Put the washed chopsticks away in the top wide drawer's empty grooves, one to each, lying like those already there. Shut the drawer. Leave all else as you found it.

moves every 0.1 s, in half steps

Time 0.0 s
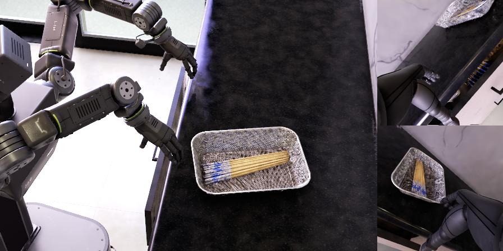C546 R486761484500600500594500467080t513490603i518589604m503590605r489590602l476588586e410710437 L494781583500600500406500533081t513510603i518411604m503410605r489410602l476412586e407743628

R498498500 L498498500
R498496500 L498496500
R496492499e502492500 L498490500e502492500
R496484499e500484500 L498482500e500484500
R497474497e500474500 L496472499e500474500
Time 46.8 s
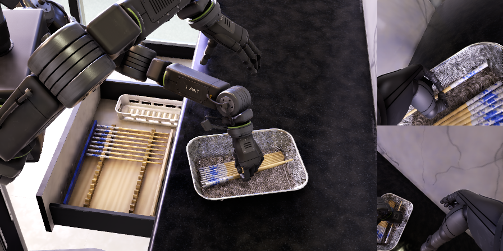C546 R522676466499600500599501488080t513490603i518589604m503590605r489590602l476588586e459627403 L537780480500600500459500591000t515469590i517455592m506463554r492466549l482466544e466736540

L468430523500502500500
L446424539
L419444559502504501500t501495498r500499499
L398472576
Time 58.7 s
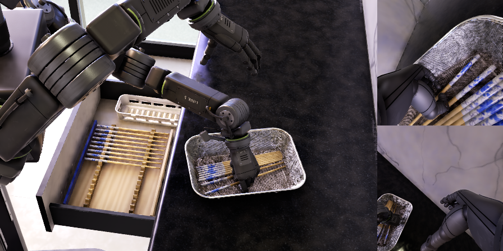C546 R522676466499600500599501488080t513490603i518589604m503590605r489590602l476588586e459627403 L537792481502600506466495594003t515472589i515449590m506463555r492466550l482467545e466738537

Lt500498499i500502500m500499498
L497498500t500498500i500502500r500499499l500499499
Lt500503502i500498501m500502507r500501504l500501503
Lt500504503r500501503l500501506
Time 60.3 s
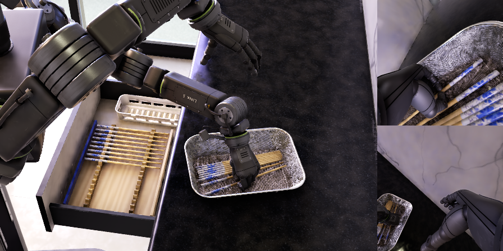C546 R522676466499600500599501488080t513490603i518589604m503590605r489590602l476588586e459627403 L536790481500600500459500591000t514468590i516454591m506464559r492467553l482467548e464739538

L498456499m500500497r500500498
L497448498r500500498l500500498
L498452499t501496498m500500497r500500498l500500498
L497470500
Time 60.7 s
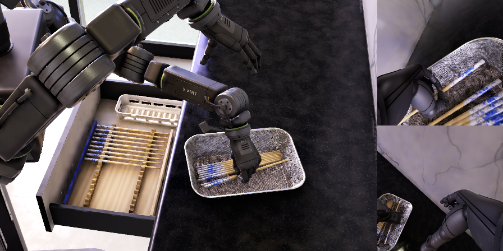C546 R522676466499600500599501488080t513490603i518589604m503590605r489590602l476588586e459627403 L536783481500600500459500591000t514468590i516454592m506464556r492467550l482467545e465738540

L498486499r500499498l500499498
Lm500499499
hold
hold
L492472504m500499499r499499499l500499499
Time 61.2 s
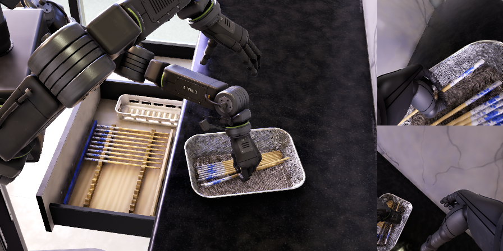C546 R522676466499600500599501488080t513490603i518589604m503590605r489590602l476588586e459627403 L536782481500600500459500591000t514468590i516454592m506463554r492466549l482466544e465737541

L484448508500502500500
L463426522500504500500
L438424536502508501500
L408444556502514501500e456492592
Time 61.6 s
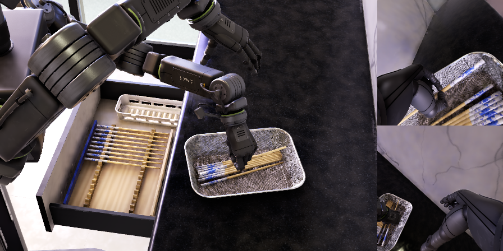C546 R522676466499600500599501488080t513490603i518589604m503590605r489590602l476588586e459627403 L532772484500600500461500592000t514468590i516454592m506462553r491465548l482465543e463736547

L383472570502518501500e439486612
L367494578502520501500e421484619
L362502582500520503500
L362504582502520504500
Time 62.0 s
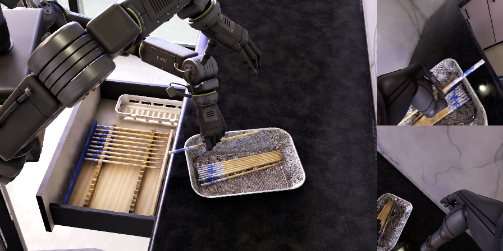C546 R522676466499600500599501488080t513490603i518589604m503590605r489590602l476588586e459627403 L511768496501600501471499596000t514468590i516454592m506462553r491465548l482465543e451734567

L362506582502520504500
L363512580502522504500
L364520578502522504500
L365530577503524502500
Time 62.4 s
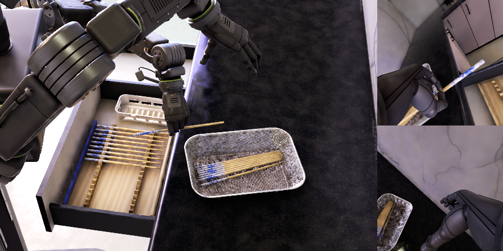C546 R522676466499600500599501488080t513490603i518589604m503590605r489590602l476588586e459627403 L488770510500600502482498598000t514468590i516454592m506462553r491465548l482465543e433727583

L367540578503524502500
L368548576503526502500
L374556575503526502500
L385568567502524501500
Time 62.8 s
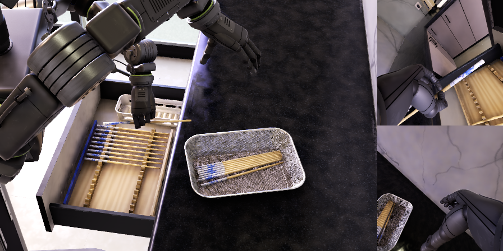C546 R521676466499600500599501488080t513490603i518589604m503590605r489590602l476588586e459627403 L466778523500600504496496600000t514468590i516454592m506462553r491465548l482465543e416713594

L400582557502522501500
L421602546502518501500
L439620535503516502500
L456638525502512501500
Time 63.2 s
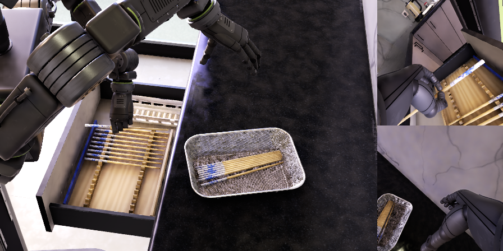C546 R522676466499600500599501488080t513490603i518589604m503590605r489590602l476588586e459627403 L452794532500600504508496600000t514468590i516454592m506462553r491465548l482465543e410709595

L467644518503510500500
L473636512503508500500
L477618510503508500500
L482592507
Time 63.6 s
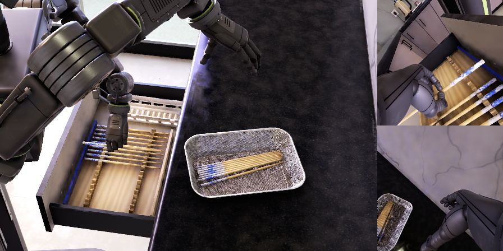C546 R522676466499600500599501488080t513490603i518589604m503590605r489590602l476588586e459627403 L447818535500600504513496599000t514468590i516454592m506462553r491465548l482465543e409724589

L486568505
L492538501501502498500
hold
hold
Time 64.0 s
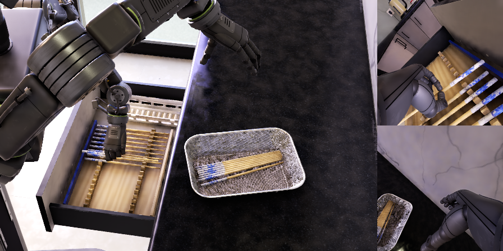C546 R522676466499600500599501488080t513490603i518589604m503590605r489590602l476588586e459627403 L445827536501600505515495599000t514468590i516454592m506462553r491465548l482465543e409730586

hold
hold
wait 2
L501500498t501497499r500499499
hold
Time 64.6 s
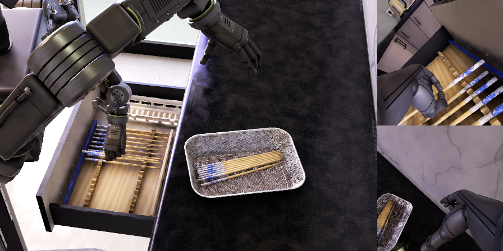C546 R522676466499600500599501488080t513490603i518589604m503590605r489590602l476588586e459627403 L446827536501600505515495599000t514468590i516454591m506462553r491465548l482465543e409730586

hold
hold
L498514489500500503500
L499528482502500507500
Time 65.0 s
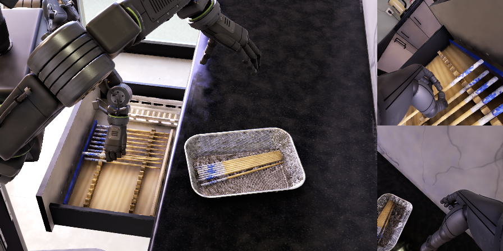C546 R522676466499600500599501488080t513490603i518589604m503590605r489590602l476588586e459627403 L446828535500600505515495599000t515468590i516454591m506462553r491464547l482465543e409730586

L498538479
L498536483502500507500
L498530489
L498524493
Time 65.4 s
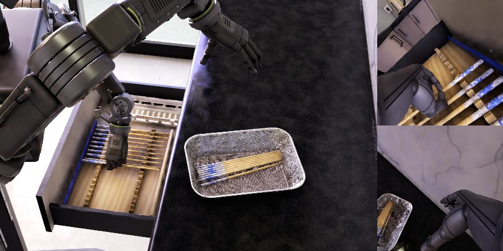C546 R522676466499600500599501488080t513490603i518589604m503590605r489590602l476588586e459627403 L446834533496600506515495599000t515468590i516454591m506462553r491464547l482465543e411736581

L498520496
L498518499
Lt501496499i501505497
hold
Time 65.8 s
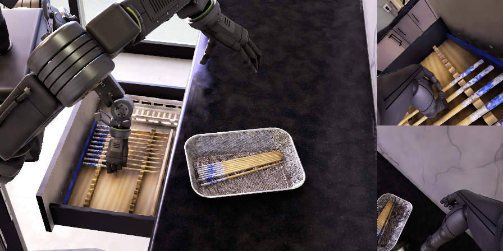C546 R521676466499600500599501488080t513490603i518589604m503590605r489590602l476588586e459627403 L446837533496600506515495599000t515468590i516454591m506462553r491464547l482465543e411738580

L498502499
hold
hold
L498504499t500497499i500504497
Lt500499500i500502499
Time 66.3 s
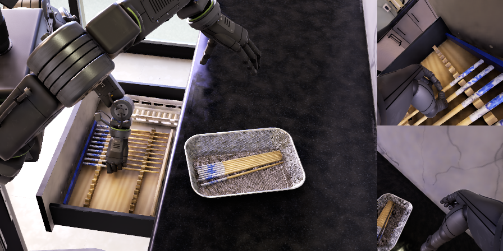C546 R521676466499600500599501488080t513490603i518589604m503590605r489590602l476588586e459627403 L446837533496600506515494599000t515468590i516454591m506462553r491464547l482465543e411738580

L498502499t500501500i501500500
L497498500i500499500
L499484502t500502500i500498500
L500466503500498500500t500503500i500497500
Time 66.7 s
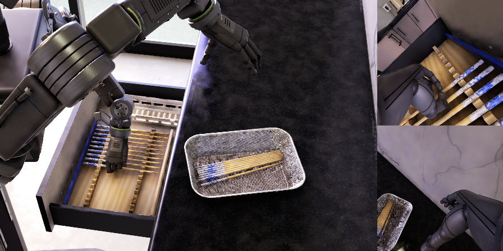C546 R522676466499600500599501488080t513490603i518589604m503590605r489590602l476588586e459627403 L446836533496600506515494599000t515469590i516453591m506462553r491464547l482465543e411738580

L508446499t500504500i500495500m500501502r500500501l500500501
L520432493500494497500i499496500m500501505l501502502
L541414478501490496500m500501506r500502505l501502505
L560398467502486494500m500500505r500501503l500501503
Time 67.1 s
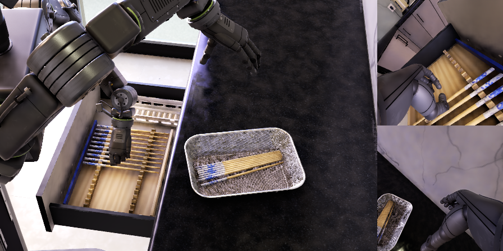C546 R521676466499600500599501488080t513490603i518589604m503590605r489590602l476588586e459627403 L450824531498600507511494599005t515473590i515448591m506463559r491465550l482467546e411732584

L570388460502484494500m499500504r500502504l500500502
L576384459500484493500r500501503l500500501
L577384457500484493500m500500502
L578384456502484491500m500500501l500500501
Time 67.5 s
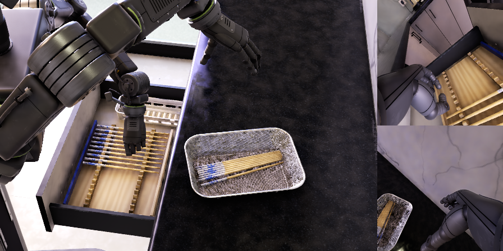C546 R522676466499600500599501488080t513490603i518589604m503590605r489590602l476588586e459627403 L463804525501600508502492600005t515473590i515448591m505463562r491467554l482467547e415727587

L579386454502482491500r500500502l500500501
L583390452502482491500l500500501
L588398449503484492500l500500501
L595406446503484492500l501500501
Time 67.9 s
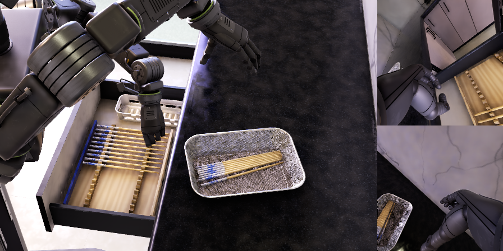C546 R521676466499600500599501488080t513490603i518589604m503590605r489590602l476588586e459627403 L478786517505599510491491599005t515473590i515448591m505463562r491467555l482467549e422727586

L600420443503484492500
L607434440502484494500
L613454435503484492500l500500501
L617468433503484492500
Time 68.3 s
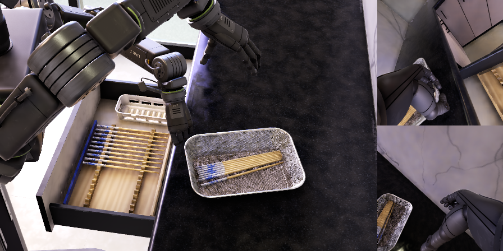C546 R522676466499600500599501488080t513490603i518589604m503590605r489590602l476588586e459627403 L497776507507599512482490598005t515473590i515448591m505463562r491467555l482467549e436734577

L621482431503484492500
L624488431503484492500
L625494429504486491500
L623500429504486491500
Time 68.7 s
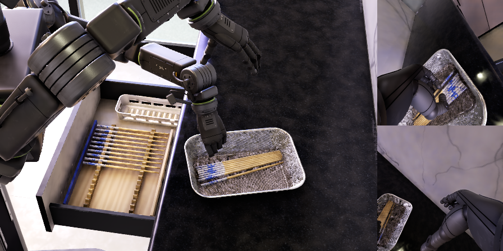C546 R522676466499600500599501488080t513490603i518589604m503590605r489590602l476588586e459627403 L519774495510598515473488595005t515473590i515448591m505463562r491467555l482467550e453737561

L608522439503486492500
L590546450503488492500
L560564467
L534566481
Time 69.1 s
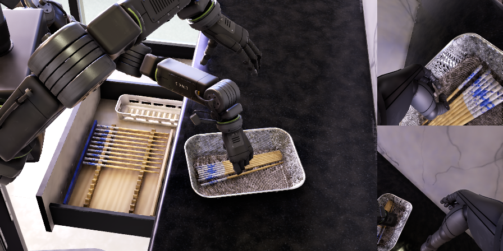C546 R522676466499600500599501488080t513490603i518589604m503590605r489590602l476588586e459627403 L534781487511598517466487593005t515473590i515448591m505463562r491467555l482467550e463737546

L513550492501498496500
hold
hold
hold
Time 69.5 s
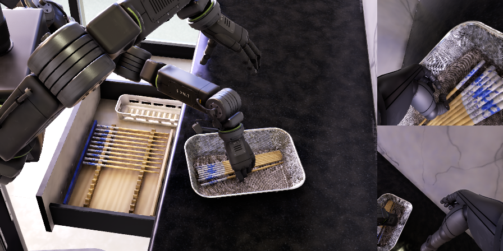C546 R522676466499600500599501488080t513490603i518589604m503590605r489590602l476588586e459627403 L535786486512598517465488593005t515473590i515448591m505463562r491467555l482467550e463738543

hold
hold
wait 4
L497508500
L498518499500502500500
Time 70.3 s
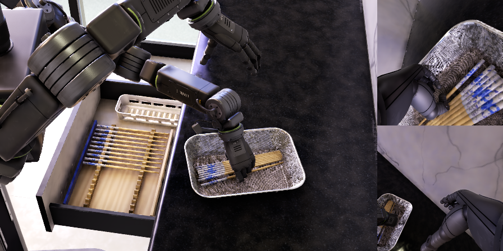C546 R522676466499600500599501488080t513490603i518589604m503590605r489590602l476588586e459627403 L535786486512598517465488593005t515473590i515448591m505463562r491467555l482467550e463739543

L500526497
L500526497
L500520497496502499500
L498514496493500500500
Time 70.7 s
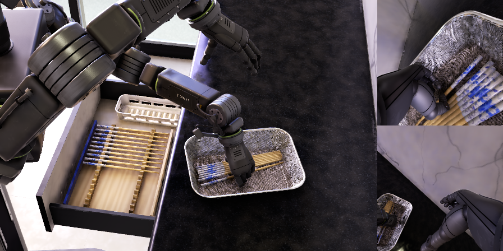C546 R522676466499600500599501488080t513490603i518589604m503590605r489590602l476588586e459627403 L535791486512598516467489594005t515473590i515448591m505463562r491467555l482467550e462740542

L499506492490500507500
L501502486491498516500
L502500481490498523500
L503500480491498526500
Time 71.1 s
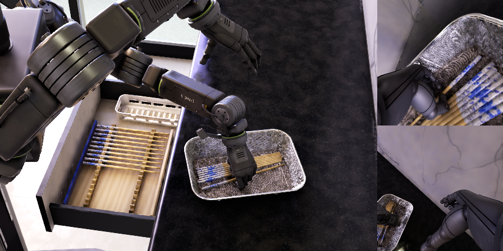C546 R521676466499600500599501488080t513490603i518589604m503590605r489590602l476588586e459627403 L535792483503599510467491594005t515473590i515449591m505463562r491467555l482467550e464739539

Li499499501
L499498492
hold
L496498499500500500500
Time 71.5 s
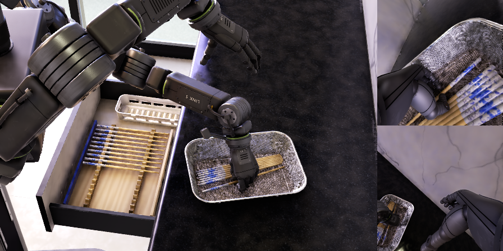C546 R522676466499600500599501488080t513490603i518589604m503590605r489590602l476588586e459627403 L535791482497600508467491594005t515473590i515448592m505463562r491467555l482467550e466738536

L497500500
hold
hold
hold
L498502499494496498500t499497500i500503500
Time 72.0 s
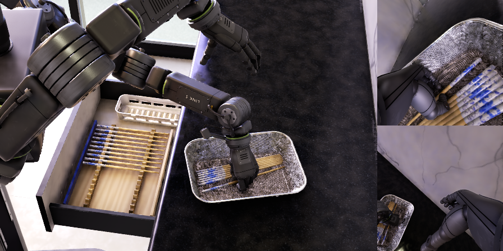C546 R522676466499600500599501488080t513490603i518589604m503590605r489590602l476588586e459627403 L535791482497600508467491594005t515473590i515448592m505463562r491467555l482467550e466738536

L497504498488492496500t500496500i501505500
L496504499488492496500t500496500
Lt500497500i500505500
Lt500498501i500505500
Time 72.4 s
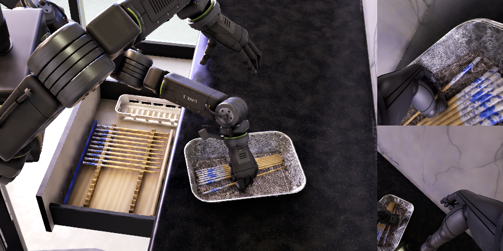C546 R521676466499600500599501488080t513490603i518589604m503590605r489590602l476588586e459627403 L535792481499600503463497593000t514469590i516453592m505463562r491467555l482467550e464739537

Lt500500501i500501500
L499498502t501500499i501502499
L497490500t501498498i501503498m500500498r500500498l500500498
L497476500m500500497
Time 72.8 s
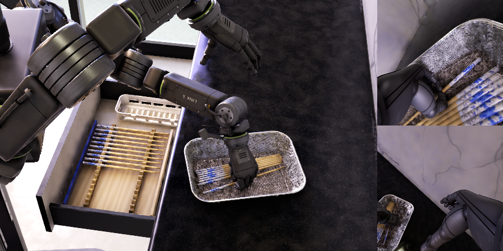C546 R522676466499600500599501488080t513490603i518589604m503590605r489590602l476588586e459627403 L535791482499600502463497593000t515469590i516454592m505463562r492467555l482467550e464739537

L497464500t500495498i500504498r500500497l501500498
L498452499m500500497l501500498
L498448499r500500498
L498458499m500500497r500500498l500500498
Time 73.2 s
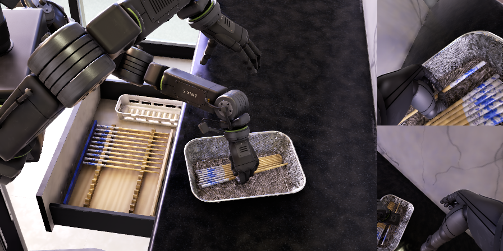C546 R521676466499600500599501488080t513490603i518589604m503590605r489590602l476588586e459627403 L535785481499600502463498593000t514469590i516454592m505463558r492467552l482467547e465738539

Lr500500498l500500498
Lm500500497r500500498
hold
Lr500499498l500499498
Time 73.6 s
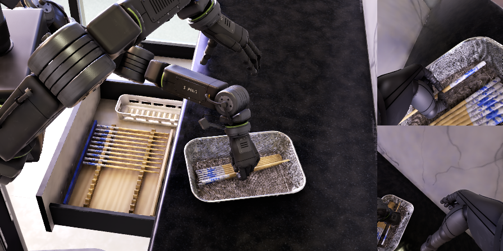C546 R522676466499600500599501488080t513490603i518589604m503590605r489590602l476588586e459627403 L535782482499600502463498593000t514469590i516454592m505463555r492467550l482467545e465737540

L497494500m500499499
L493474502
L485448506500502500500
L464428518500504500500e494484548
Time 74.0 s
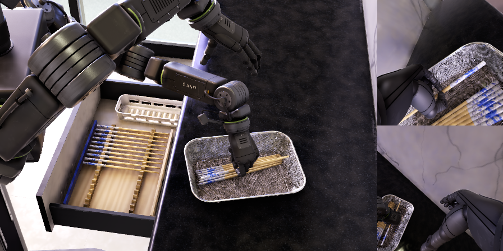C546 R522676466499600500599501488080t513490603i518589604m503590605r489590602l476588586e459627403 L534777482499600502464498593000t514469590i516454592m505462554r492466549l482466543e465737542

L440424533500508500500r500499499e484476578
L407446551500512500500e463482600
L382472564500516500500e442482614
L366494572500518503500e424480618
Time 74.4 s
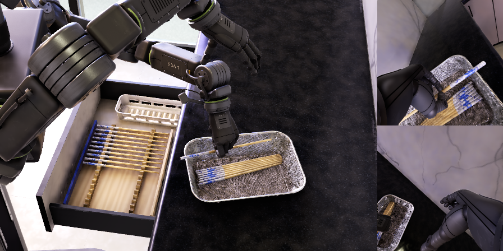C546 R522676466499600500599501488080t513490603i518589604m503590605r489590602l476588586e459627403 L519768491501600503470498595000t514469590i516454592m505462554r492465548l482466543e459734557

L362502574500518503500e415476614
L362504574500518503500
L361506573500520503500
L362512574502520504500
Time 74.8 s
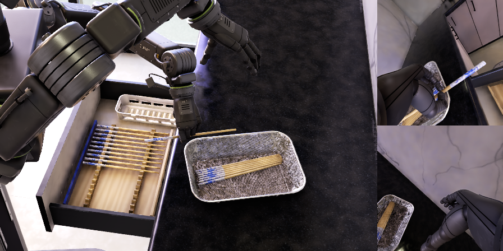C546 R522676466499600500599501488080t513490603i518589604m503590605r489590602l476588586e459627403 L496769503501600503480497598000t514469590i516454592m505462554r492465548l482466543e444730576

L363522573502522504500
L366534572502522504500
L367542571502524501500
L370548570502524501500
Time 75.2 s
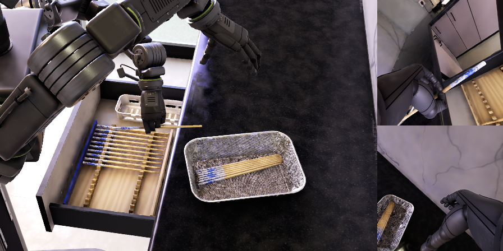C546 R521676466499600500599501488080t513490603i518589604m503590605r489590602l476588586e459627403 L473775516501600504493496600000t514469590i516454592m505462554r492465548l482466543e426720589

L373554567502524501500
L386566559503522502500
L402582551503520502500
L423602540502516501500
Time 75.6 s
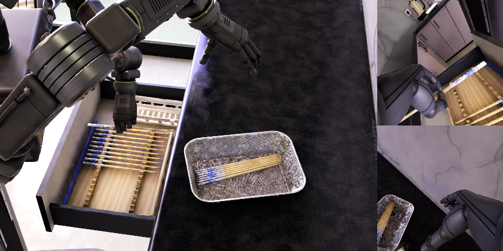C546 R521676466499600500599501488080t513490603i518589604m503590605r489590602l476588586e459627403 L455787526500600505506495600000t514469590i516454592m505462554r492465548l482466543e414709595

L443620530502514501500
L459636522502510501500
L468642516502508501500
L472634511503508500500
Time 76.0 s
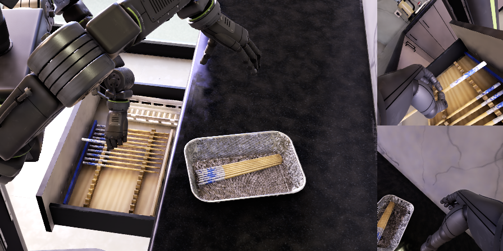C546 R522676466499600500599501488080t513490603i518589604m503590605r489590602l476588586e459627403 L448810530500600504512496599000t514469590i516454592m505462554r492465548l482466543e412718592

L477616508
L482590507501506498500
L489566504
L492538501
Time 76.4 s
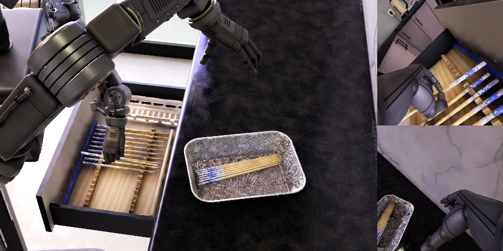C546 R522676466499600500599501488080t513490603i518589604m503590605r489590602l476588586e459627403 L445826531500600504515496599000t514469590i516454592m505462554r492465548l482466543e411728587

hold
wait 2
L500498500
hold
L499508494502498501500
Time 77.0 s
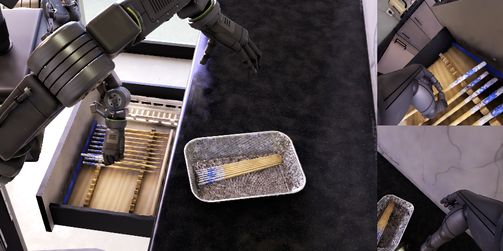C546 R522676466499600500599501488080t513490603i518589604m503590605r489590602l476588586e459627403 L445827532501600505515495599000t514469590i516454592m505462554r492465548l482466543e411730586

L498522486502492504500
L497534480502490504500
L497536480500488503500
L498532486
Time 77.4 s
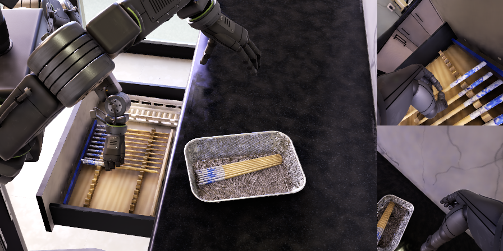C546 R522676466499600500599501488080t513490603i518589604m503590605r489590602l476588586e459627403 L444832529498600505510495599000t514469590i516454592m505462554r492465548l482466543e411734583

L499526492
L499522494502498501500
L500520497
L498516499
